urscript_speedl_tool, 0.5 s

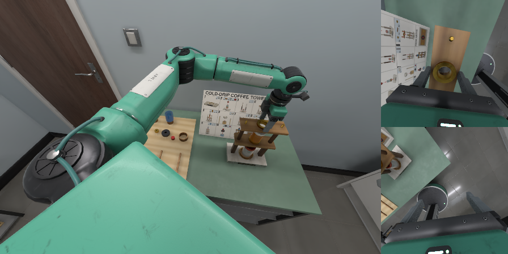R 511 326 67, 0 100 0, 78 0 -62, 110. L 333 439 402, 1 100 0, -15 0 -99, 69. Base. Head 38 49. Camera 1474, 0 76 66, 100 0 0

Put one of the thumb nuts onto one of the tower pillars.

speedl(in_tool([0.000, 0.000, 0.000, 0.00, 0.00, 0.00]), a=5) # right
rq_move(0) # right
speedl(in_tool([-0.010, -0.001, -0.043, 0.00, 0.00, 0.00]), a=5) # left
rq_move(102) # left
set_base([0.000, 0.000, 0.000])
set_head([0.00, 0.00])
